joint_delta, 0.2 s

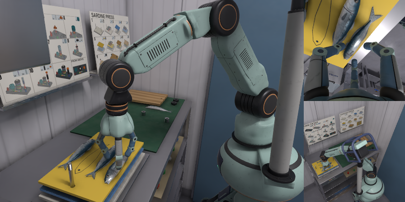R joints -47 30 86 -6 59 -134, 373 400 1015, 1 1 -100, -100 -7 -1, 53, tips 0 -34 147, 30 17 147, -30 17 147. Torso joints 280. Base. Camera 123 815 1381, 31 -88 -36, -94 -35 4

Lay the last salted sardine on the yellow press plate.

R529445550501508595499t500500500i500500500m500499500
